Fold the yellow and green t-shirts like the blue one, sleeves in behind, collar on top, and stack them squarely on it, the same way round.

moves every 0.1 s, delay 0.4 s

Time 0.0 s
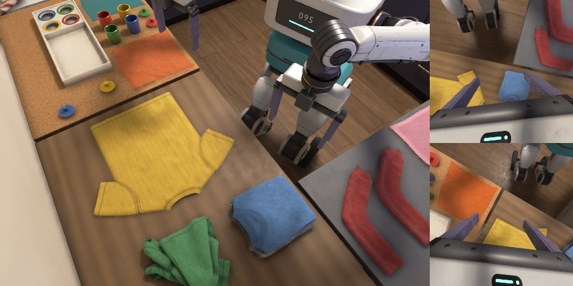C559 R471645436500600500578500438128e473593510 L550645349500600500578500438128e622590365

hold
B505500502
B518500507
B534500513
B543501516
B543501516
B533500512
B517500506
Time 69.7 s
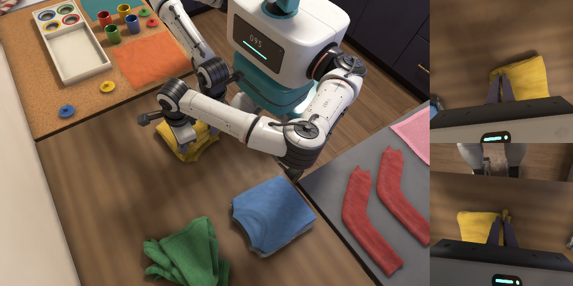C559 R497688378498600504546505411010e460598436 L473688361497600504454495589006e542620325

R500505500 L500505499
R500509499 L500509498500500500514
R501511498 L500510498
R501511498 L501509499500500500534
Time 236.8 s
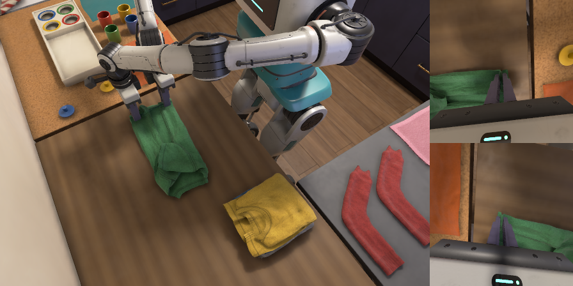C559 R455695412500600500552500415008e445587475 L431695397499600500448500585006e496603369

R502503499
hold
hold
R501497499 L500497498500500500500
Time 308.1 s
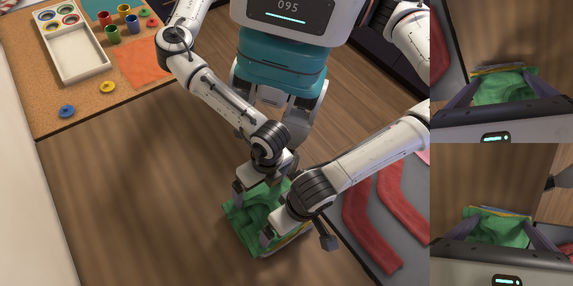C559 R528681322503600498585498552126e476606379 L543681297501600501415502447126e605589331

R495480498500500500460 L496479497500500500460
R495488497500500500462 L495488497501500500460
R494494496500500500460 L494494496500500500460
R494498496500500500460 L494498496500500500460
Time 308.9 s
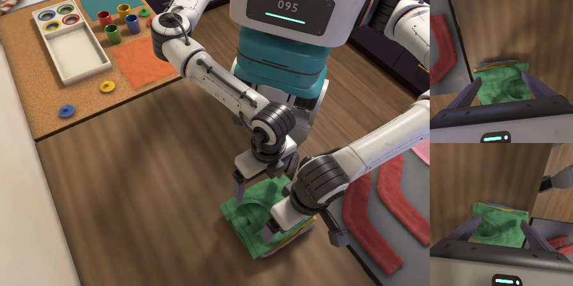C559 R526667321502600497585500552102e476598380 L541667296500600500415500447111e605583332

R497510498500500500460 L497510498500500500460
R498511498500500500460 L498511499499500500460
R499509499500500500476 L498509499
R500507500 L500507500
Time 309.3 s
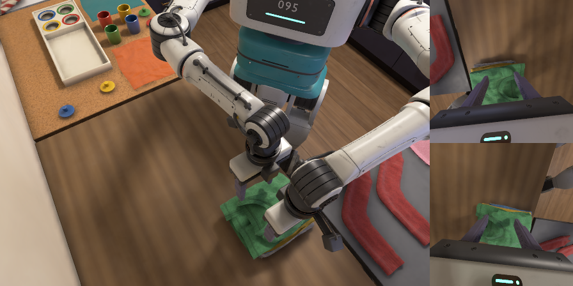C559 R523667319502600497585500552064e475598380 L538667294500600500415500447062e601584332

R500507500 L500507500
R500509500 L500509500
R500511500 L500511500
R500512500 L500512500
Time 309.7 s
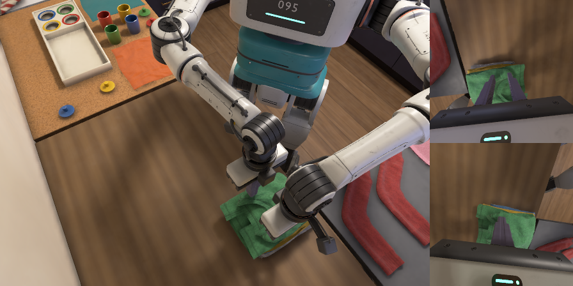C559 R522671318502600497585500552000e475601380 L537671294500600500415500447036e599586332

R500512500 L500512500
R500512500 L500512500
R500512500 L500512500
R500509500 L500509500
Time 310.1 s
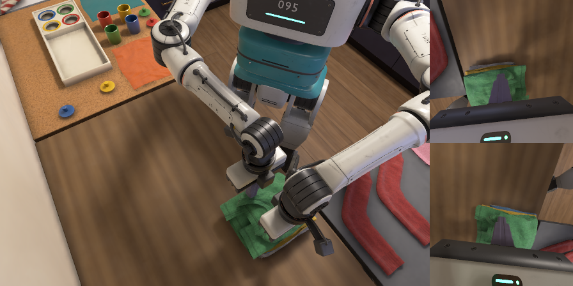C559 R522675318502600497585500552000e475603380 L537675294500600500415500447000e599588331

R499506500e500498500 L500505500
R498503499e500498500 L498503498
R496502498 L496502497
R495503497 L495502497
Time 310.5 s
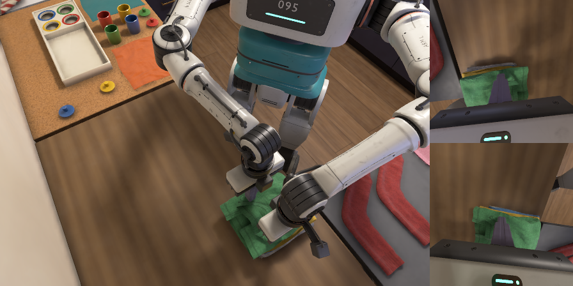C559 R522680318502600497585500552000e475606380 L537680294500600500415500447000e599591331

R494502496 L495501497
R494502497 L495501497
R494503497 L495502497
R494503497 L495502497
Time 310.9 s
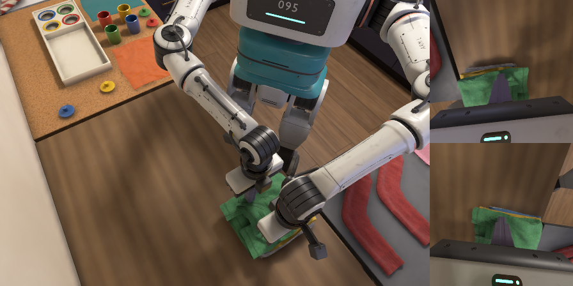C559 R522681318502600497585500553000e475606380 L537682293500600500415500447000e597592331

R494502496 L495502497
R493502496 L495502497
R494503497 L495502496
R494503497 L495501496
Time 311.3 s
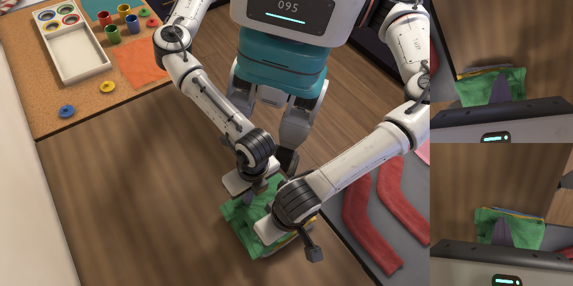C559 R520682317503600497585499553000e475606380 L535682292500600500415500447000e595593331

R493502496 L495501497
L497502498
hold
hold
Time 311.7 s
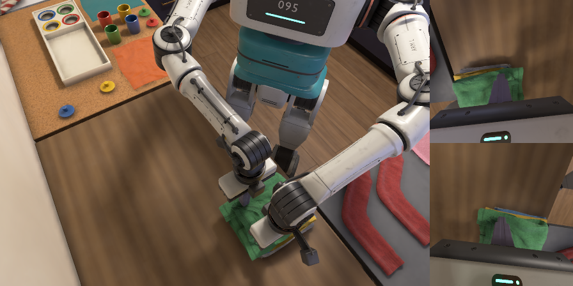C559 R518682316503600497585499553000e475606380 L533682291500600500415500447000e592594331

L499501499
hold
hold
hold
hold
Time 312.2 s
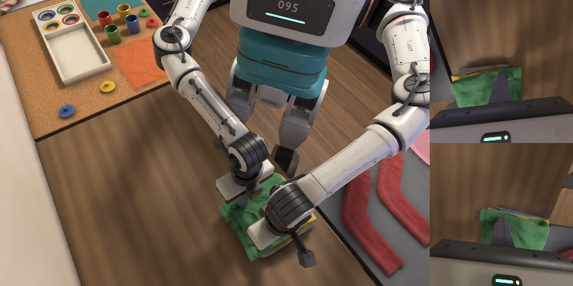C559 R516682315503600497585499553000e475607380 L531682290500600500415500447000e591595332

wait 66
R498497500 L500496500
R498491500500500501500 L499490500500500501500
R498483500499500502500 L499483500
R497478500498500502500 L498477500499500502500
R490480496497500502500 L491479495496500502500
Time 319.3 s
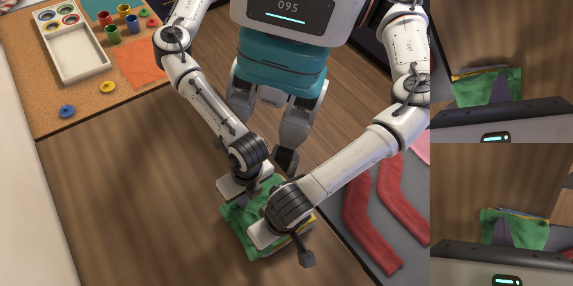C559 R516682315503600497585499553000e475607380 L531682290500600500415500447000e590595332

R483486491495500501500 L483486489494500501500
R478494488494500501500e485493506 L479495485494500501500
R476500487494500501500 L478501484494500501500
R477504488495500501500 L478505485495500501500
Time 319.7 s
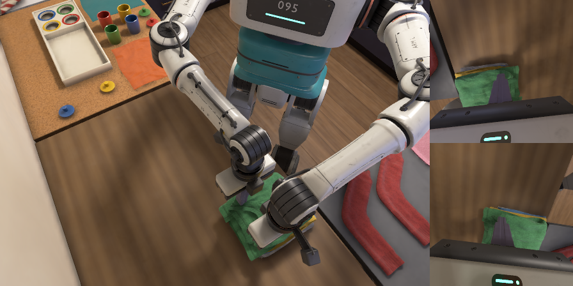C559 R515675315500600496585502553000e473603380 L531675290498600499415498447000e593591332

R478508488496501502500 L479507486496500502500
R482512490 L484511489
R489513493499500501500 L489513492
R494511496 L493512496499500501500
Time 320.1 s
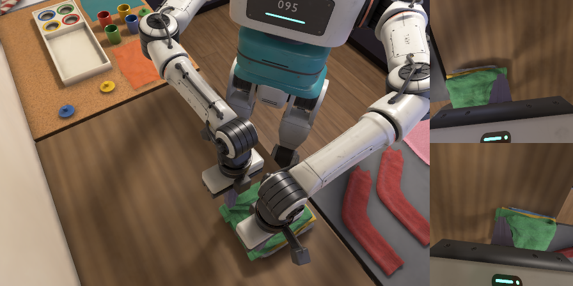C559 R507672310499599487585508552000e468600382 L522672284497599490415492448000e585591334

R497508498 L496508498
R499504499 L499504498
hold
hold
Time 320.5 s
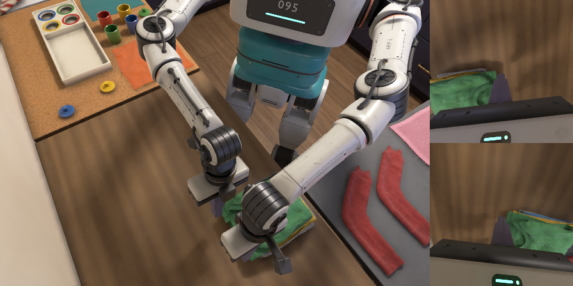C559 R499676306497599484585511551000e466603383 L515676279495599487415489448000e575598337

R500500500
R500501500 L500500500
R500504500 L500504500
R500507500 L500508500
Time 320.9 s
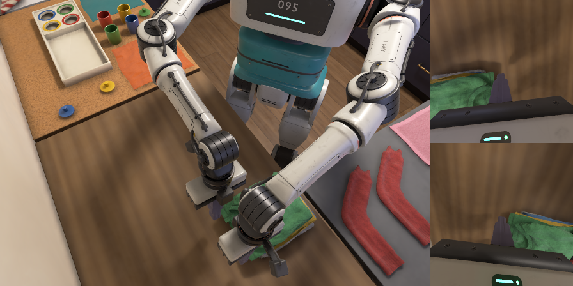C559 R498678305496599483585512551000e466604383 L514678279494599487415488448000e573600337

R500512500 L500512500
R500516500501500499500 L500515500501500499500
R501518501501500498500 L501518501501500498500
R502517501501500497500 L501517501501500497500
R502512501501500498500 L502512501501500497500
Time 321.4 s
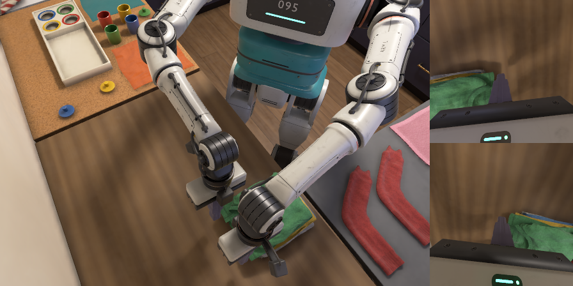C559 R498680305496599483585512551000e466605383 L514680279494599487415488448000e573601337

R502506501501499499500 L501507502
R502503501501499499500 L503503501501500499500
R503501502501500499500 L504501501
R503499502 L502500502501500499500
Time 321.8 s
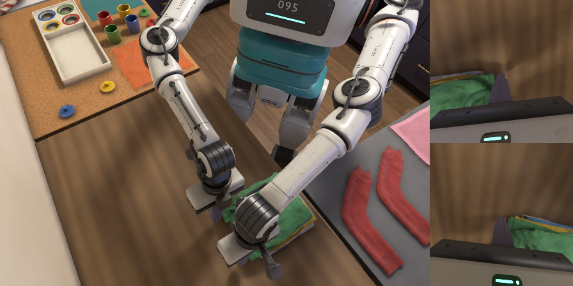C559 R498687306499599485585509551000e467610383 L515687279497599488415491448000e568607340

R503498502500500499500 L503497501
R503497502501500498500e500495499 L503498503500500499500
R503497502e499495501 L504497502500500499500
R503497501 L503497502501500499500
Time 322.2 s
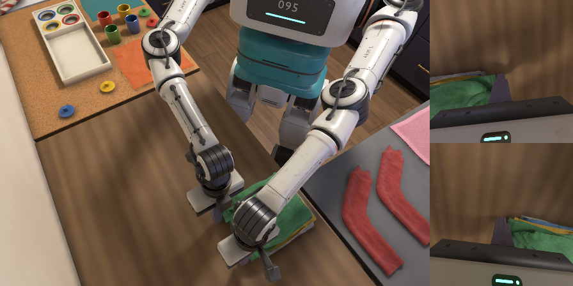C559 R499689306501599487585506552000e468611383 L516689280499599490415494448000e566610342

R503498502500500499500 L503497501
R503498502501500499500 L502498502501500499500
R503497502501500499500 L504498502
R504497502 L503498503501500499500
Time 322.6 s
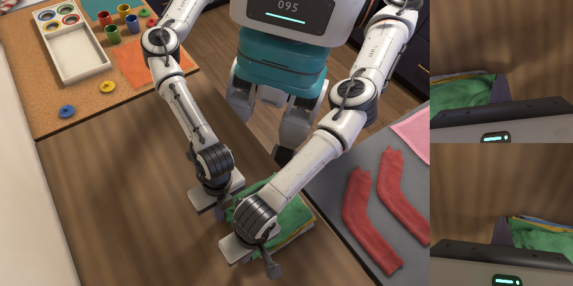C559 R501688307503599487585504552000e467610383 L517688281500599490415495448000e569607340

R502498502500500499500 L504497501
R501499501 L501498502500500499500
hold
R501500500 L500500500
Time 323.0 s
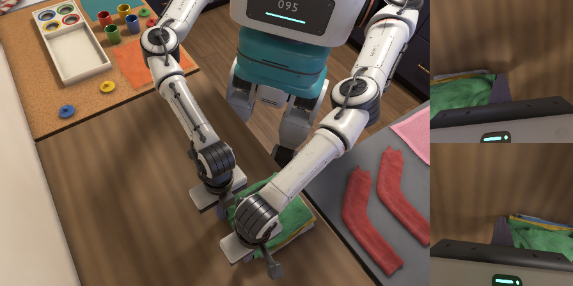C559 R502687308504599488585503552000e467609383 L518687282502600491415497448000e570606340

hold
hold
R495498497499500503500 L495498497499500503500
R490494494497500505500 L490494494497500506500
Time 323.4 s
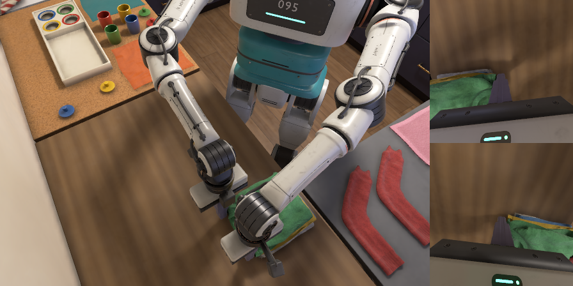C559 R503686308505599488585502552000e467609383 L519686282503600491415498448000e570605339

R493483495497501506500 L493484495497500506500
R497473499498501505500 L498474499498501505500
R503469501499500504500 L502468501499500504500
R506470503500500502510 L505469504501500503510
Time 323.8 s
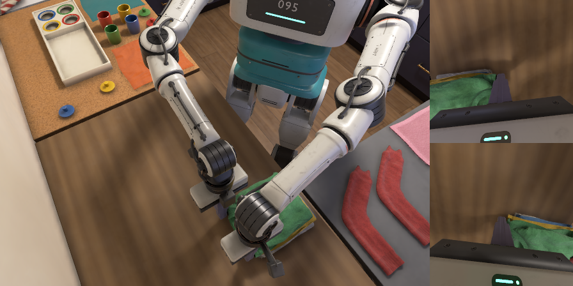C559 R502686308503599488585504552000e467609383 L518686281501600491415496448000e571605339

R514474505500500501509e504483499 L511474508502500502509
R519480508499500501515e503484500 L518480512502500502515e532476494
R525486512 L523486515502500502500
R527491514499500500523 L526491517502500502515
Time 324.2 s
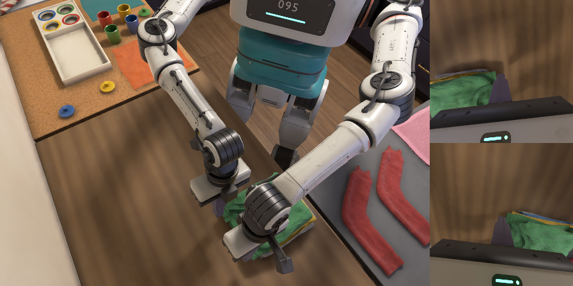C559 R500676307495599484585512551000e467603383 L517676280494599487415488448000e579596335

R527496515 L527496517502501502500
R527498516499500500507 L527498517502501501522
R527499517499500500500 L527499517502500501500
R527499517499500500505 L527499517501500501505
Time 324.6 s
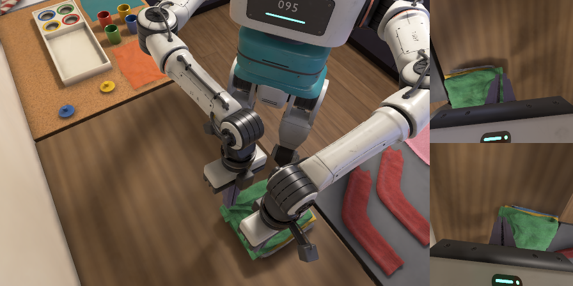C559 R509667311494598483585514551008e468597382 L524667285490599489416486448008e592586333

R527500517 L527500517501500501500
R527501516499500500503e511494497 L527501516501500501503
R527504516498500500500 L527504516500500501500
R526507516498500501500 L525507516499500502500
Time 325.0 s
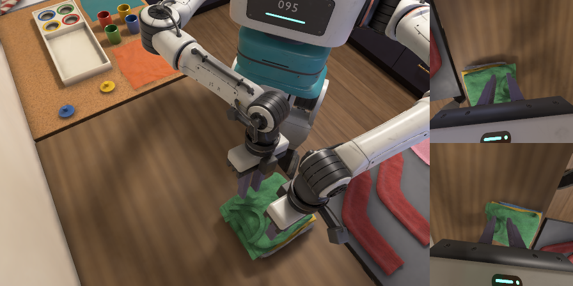C559 R521665317494598481585515551030e470595382 L536665293488599491416485448030e609582332

R522508514498500501500 L521508514499500502500
R518508511497500501500 L518509511499500502500
R512507507498500501500 L513507507
R508505505 L508505505e508499503
